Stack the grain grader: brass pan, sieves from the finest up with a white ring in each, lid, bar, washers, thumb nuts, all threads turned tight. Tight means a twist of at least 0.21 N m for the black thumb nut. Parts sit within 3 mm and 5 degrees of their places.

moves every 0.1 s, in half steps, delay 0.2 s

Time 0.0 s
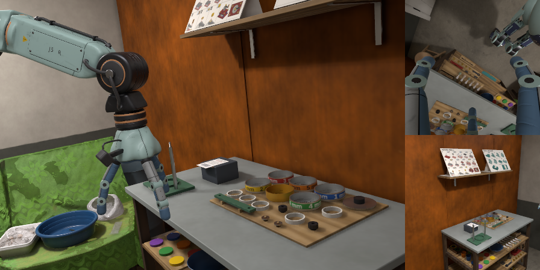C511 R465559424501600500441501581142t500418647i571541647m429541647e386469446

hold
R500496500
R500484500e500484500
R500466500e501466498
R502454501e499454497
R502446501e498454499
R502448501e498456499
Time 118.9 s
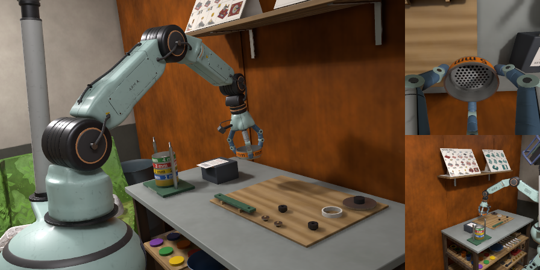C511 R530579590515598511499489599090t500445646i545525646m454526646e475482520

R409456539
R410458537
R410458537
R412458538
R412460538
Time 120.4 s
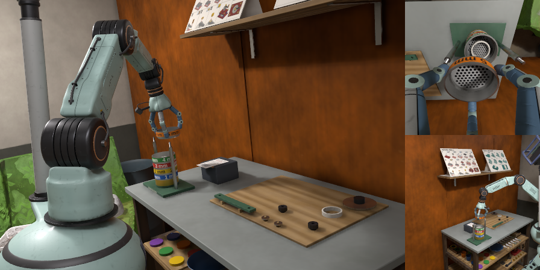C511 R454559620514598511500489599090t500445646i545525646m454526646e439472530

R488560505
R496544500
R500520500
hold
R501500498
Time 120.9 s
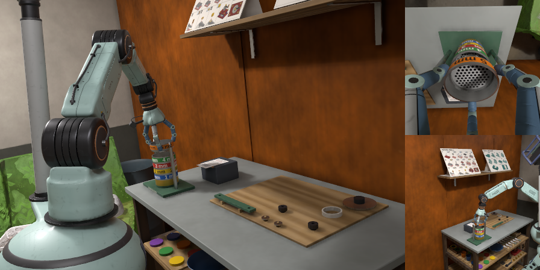C511 R447572623513599511500489599090t500445646i545525646m454526646e435478535

Rt500517499i475488496m524489497
hold
R500500500
R500510500i474487495m525488496
R501520498
R503520499t500517498m526487495
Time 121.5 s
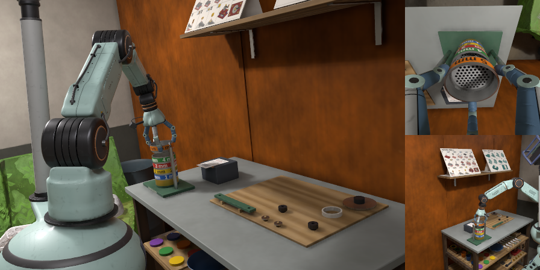C511 R448573623513598511500489599090t500446647i545525647m454527646e436479536

R502518501
R500516500
R498514499
R500508500
R500502500
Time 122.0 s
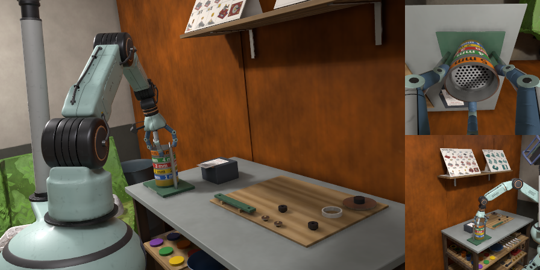C511 R448578623513599511500489599090t500446646i545526647m454527646e436481537

hold
Rt500516499m525488496
Rt500512499i480490497m519491498
Rt500504500i493497500m507497500
Rt500499500i501501500m499500500
Rt500497500i503502500m497501500
Rt500495500i504502500m496502500
Rt500494500i506504500m495503500
Rt500497500i505503500m497502500
Ri503502500
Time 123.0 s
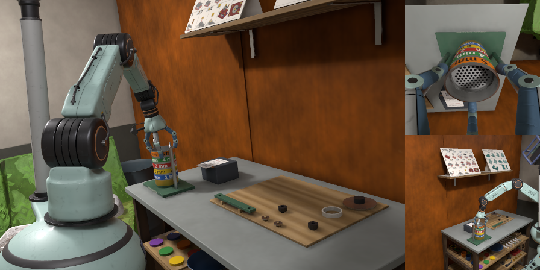C511 R448579623513599511500489599098t500442647i548528647m450528647e436481537

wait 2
R500496500
R500480500
R500460500
R500434500
R504416497t500508500i495497500m505497500
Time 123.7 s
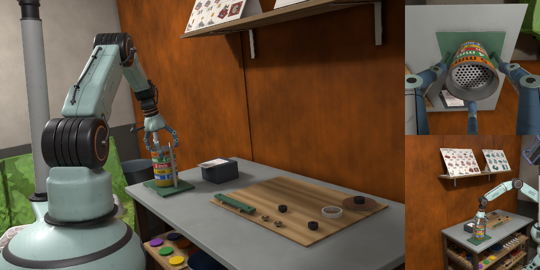C511 R448577623513598511500489599104t500440646i552530647m448530647e436480537

R519424487t500514500i490494500m511494500
R532446476499502502500i490494500
R533474475499504502500t500507500i490494500m511494500
R532492476i490494500m510494500
R540502470499504502500t500506500i490494500m510494500
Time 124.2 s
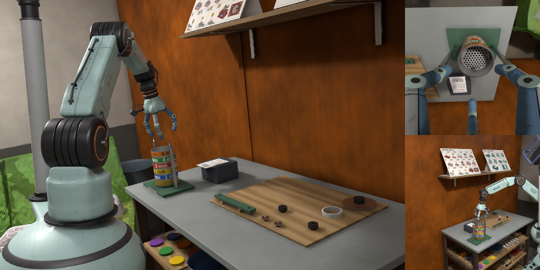C511 R451559620513599511500489599085t500451647i545526647m456525647e437472530

R555508460499506502500t500511500i489494500m510494500
R571514448499506502500t500512500i489494500m510494500
R580520439498506503500t500512500i489494500m510494500
R581524438498506503500t500512500i489494500m510494500
R584526437498508503500t500512500i489494500m511494500
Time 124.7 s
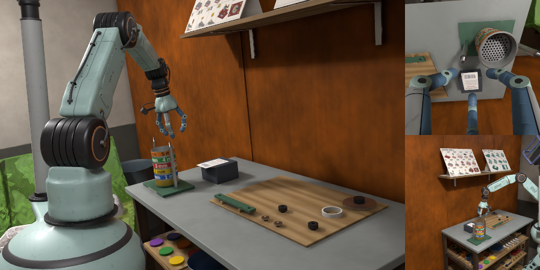C511 R465560610512599510505489599056t500462647i530517647m470517647e443467524

R582526436499508502500t500512500i495497500m505497500
R582526436499506502500t500505500i495497500m505497500
R584526437499506502500i498499499m502499499
R583528439498508503500t500503498i493496497m507496497
R581528438496508503500t500501500i499499500m501500500
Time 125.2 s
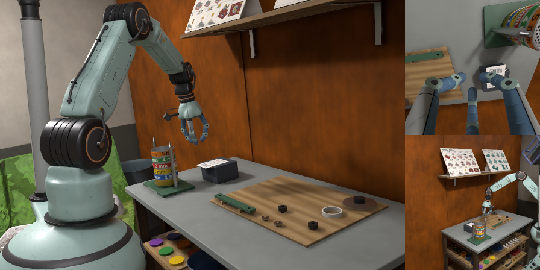C511 R487567593510599509511490599027t500479647i518511647m481511647e454464516

R581528438497508501500t500504498i496497498m504498498
R581526438499506502500t500506498i493496497m507496497
R584526437499506502500t500500501i502501501m498501501
R584526437499508502500
R583526439499508502500
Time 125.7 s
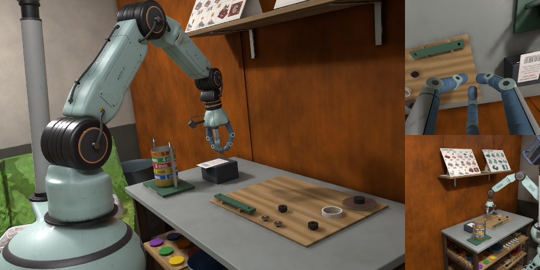C511 R508574578508599507517492598018t500481645i514508645m486508645e465466511

R581526438496508503500
R581526438497506501500
R583528439499506502500
R584528437499508502500
R582526436497508501500
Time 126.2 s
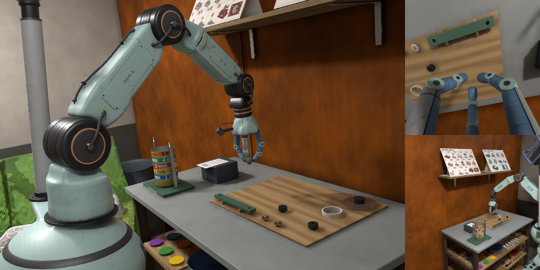C511 R533582560505600505524494597022t500481647i516509647m484510646e477471507

R581526438497506501500
R582528440499506502500
R582528440499508502500
R584528437497508501500
R584526437497508501500
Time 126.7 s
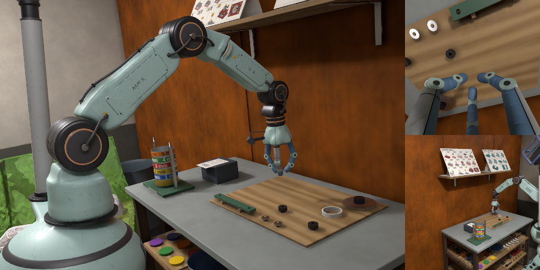C511 R555589543503600503531496595022t500481647i516509647m483510646e491481501

R581526438499508502500
R580528439499506502500
R569536447497506501500
R555544460
R531544478
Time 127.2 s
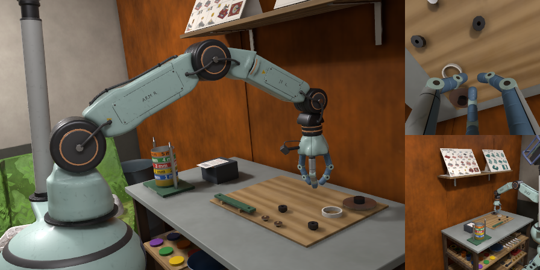C511 R578596526501600501537498593022t500481647i516509647m483510646e504499494

R511538492
R500522500
hold
hold
hold
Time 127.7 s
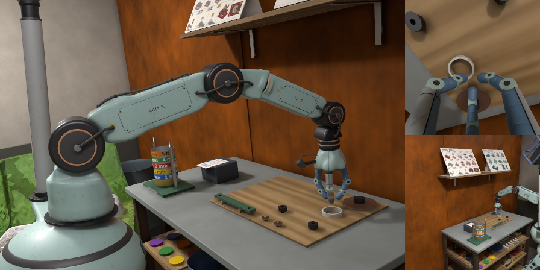C511 R586606520501600500539499592022t500481647i516509647m483510646e510511492

R502516501500502500500
R502530501
R502534501
R500528500
R500516500
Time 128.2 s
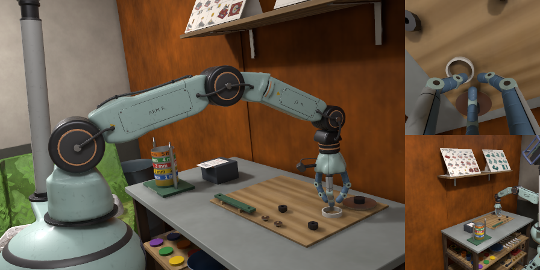C511 R586609520501600500540499592022t500481647i516509647m483510646e510514492

hold
hold
Rt500506500i495497500m504498500
hold
Rt500506500m504497500
Rt500506500i495497500m504497500
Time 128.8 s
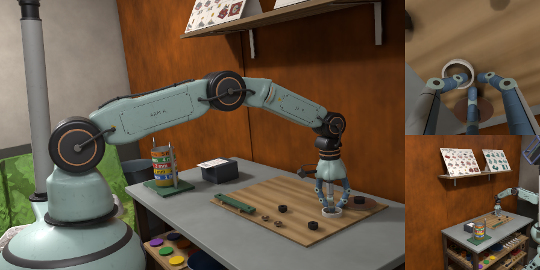C511 R586613520501600500540499592021t500482647i516509647m484510647e511516493

Rt500506500i495497500m504497500
Rt500506500i495497500m505498500
Rt500501500i499499500m505497500
Rt500504498i495497497m504497498
Rt500509495i489493493m509494494
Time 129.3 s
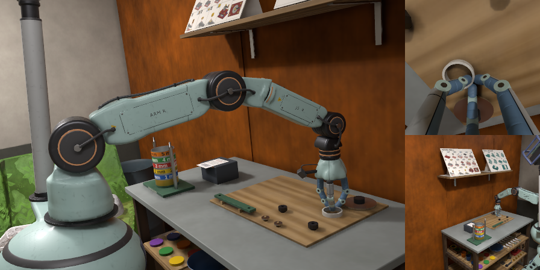C511 R586613520501600500540499592006t500490648i509506648m489506647e511516493

Rt500514492i484490489m513491490
Rt500515491i485490489m513491490
Rt500514492i487490490
Ri488489491m511491492
Rt500513493i491488493m508490493
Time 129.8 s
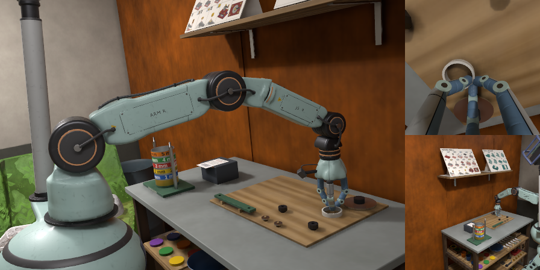C511 R586613520501600500540499592000t500492647i505505646m494505645e511516493

Ri492488493
R500496500
R500480500
R494460503
R475448520503502499500t500514492i493487493m507490494
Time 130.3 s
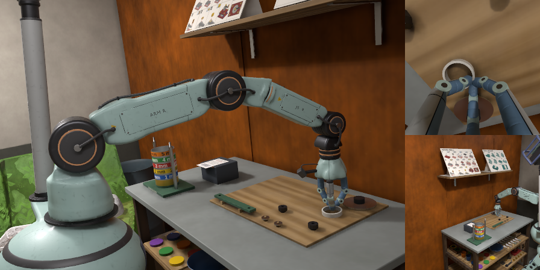C511 R586612520501600500540499592000t500492647i504505645m495505644e511516492

R453444538504504497500
R434450552505506496500
R422460562505506496500
R420462565506506497500i494487493m506490494
R420462565506506497500
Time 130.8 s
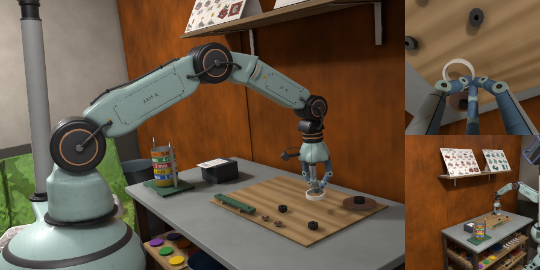C511 R575599529504600503543495590000t500491647i504505645m495505644e504498495

R420464565506506497500
R420464565506506497500t500515491i495487494m505490495
R418462564506506497500
R419462562506506497500
R421464563506504497500
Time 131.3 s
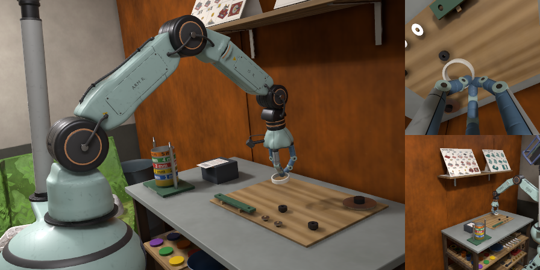C511 R552589547508599509548488587000t500491647i504504645m495504644e489480501

R419464567507504495500
R419464567507506495500t500516491i496487494m504490495
R420464565506506497500
R420464565506506497500
R421464563506506497500
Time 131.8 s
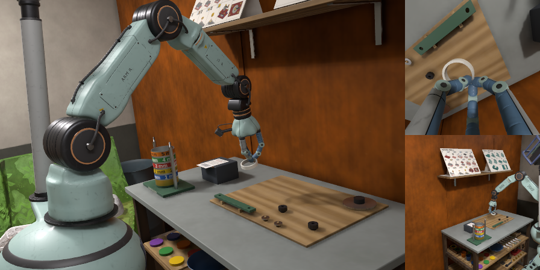C511 R530579565514598515551480584000t500491647i504504645m494504644e474468505

R420462565506506497500m503489495
R420464565506504497500
R420466565506504497500
R420464565506506497500
R419464567506506497500
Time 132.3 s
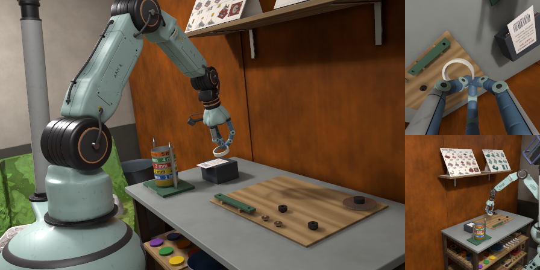C511 R508569582518596520555474580000t500491647i504504645m494504645e461461508

R420464565509506496500
R423464564509504496500
R420464565508504498500
R419468567506506497500t500517490m503490496
R416474568506506497500
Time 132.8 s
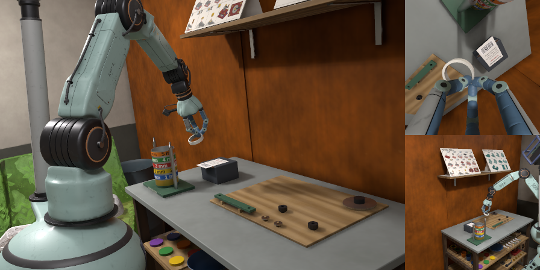C511 R486559600523594525558466574000t500491647i504504645m494504645e450459511

R416482568509504496500
R416490568509504496500
R419504567508504498500
R423520564506504497500
R442546546505504498500
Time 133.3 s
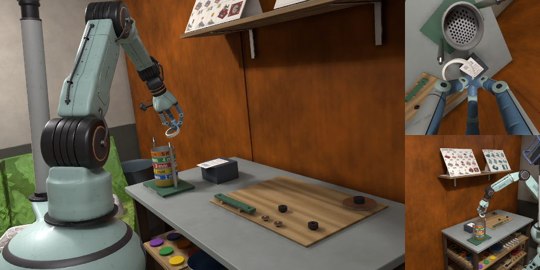C511 R463554618527591530560459569000t500491647i504504645m494504645e440461519

R464564528505502498500
R484560512
R495544504
R500522500
R501508498
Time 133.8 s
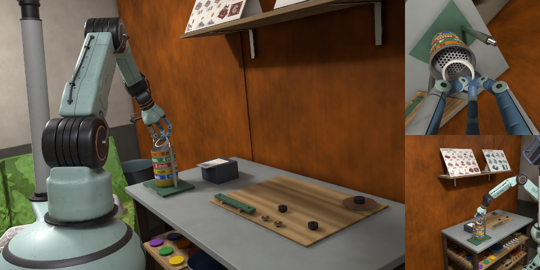C511 R452567627530590533561456566000t500491647i504504645m494504645e433470529

hold
hold
R500512500i497488495
R500526500
R500532500
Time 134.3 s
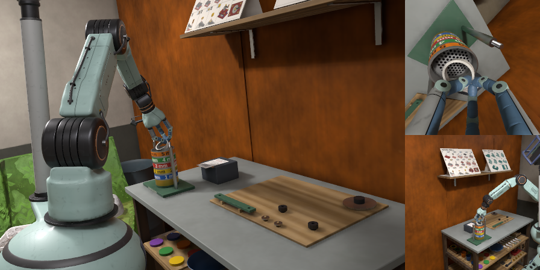C511 R452569627529590533561456566000t500491647i504504645m494504645e434471530

R501532498
R501528498
R500520500
R500512500
hold
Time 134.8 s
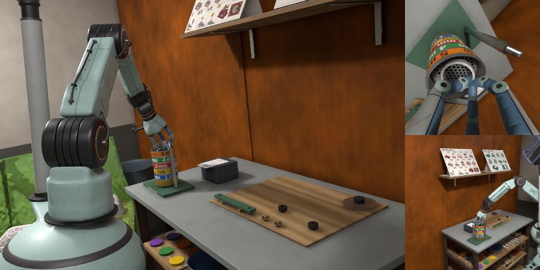C511 R452577627529590533561456566000t500491646i505504645m494504645e434474533

hold
hold
Rt500509495i497495497m503495497
Rt500499500i500499500m501500500
Rt500498500i502501500m498501500
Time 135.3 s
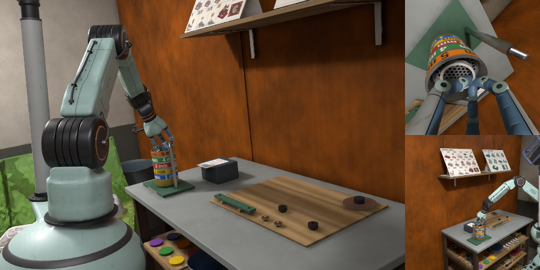C511 R452578627529590533561456566000t500491646i505505645m493504645e434475533

Rt500496500i504501500m496501500
Rt500496500i505501500m495501500
Ri504501500
Rt500498500i504501500m498501500
Rt500499500i503501501m498501501
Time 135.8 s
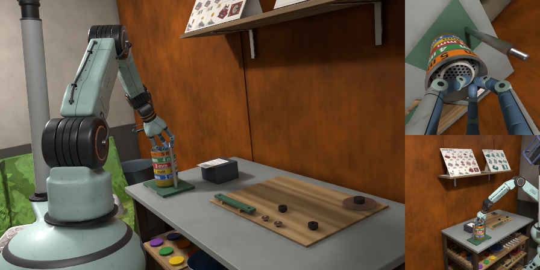C511 R452578627529590533561456566008t500487647i508507646m490506646e434475533

R500490500t500499500i503500501
R500476500
R500466500i502500500
R500466500m499500500
R499476502
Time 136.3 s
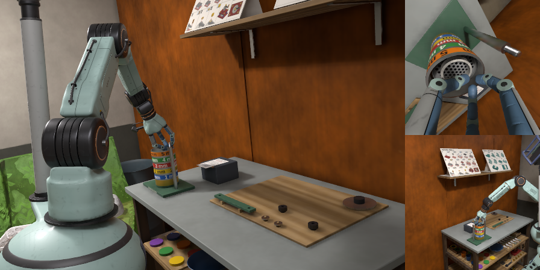C511 R452574627529590533561456566013t500485647i512507646m488507646e434474532

hold
R500498500
hold
hold
R500480500
R504462497t500499500
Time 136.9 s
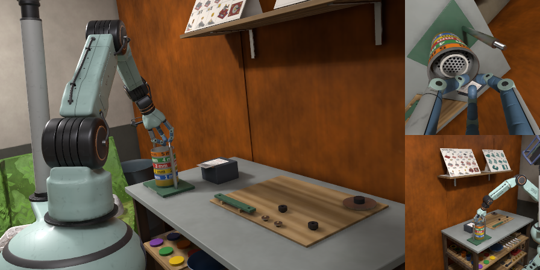C511 R452570627529590533561456566015t500485647i513508646m487507646e434472530

R519462486497498501500
R540474474496498500500i501501500m499501500
R561494461494496499500t500499500
R578510447494492499500t500498500i502501500m498501500
R586516441494492499500
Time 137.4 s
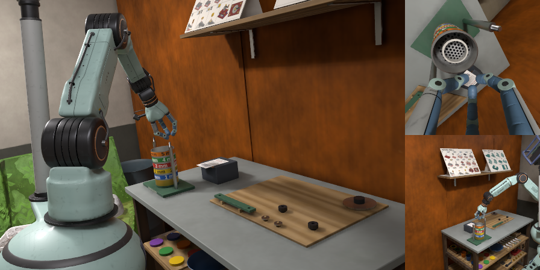C511 R458563623529590532560457567016t500484647i514508646m487508646e436468526

R589518440494492499500t500498500i502501500m498501500
R586520441492492498500
R587518439492492498500t500498500i502501500m498501500
R586518441494494499500t500499500
R589518440492492498500t500498500i502501500m498501500
